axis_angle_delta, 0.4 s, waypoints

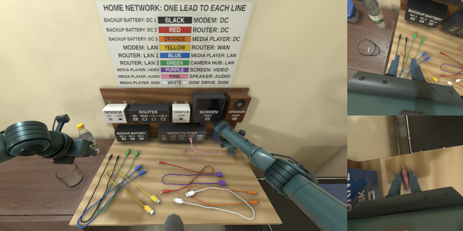R 594 -342 15, 4 -50 -86, -100 -9 0, 22. L 413 320 216, 49 1 -87, 1 -100 0, 30. Base. Head 0 34. Camera 118 0 589, 83 0 -56, 0 -100 0

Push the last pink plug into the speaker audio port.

right position: 0.0 0.0 -0.3; rotation: 0.26 -0.07 -0.96 0.4; gripper: 0.0
left position: 0.0 0.0 0.0; rotation: 0.06 1.00 0.08 0.7
base: -0.1 0.0 0.0
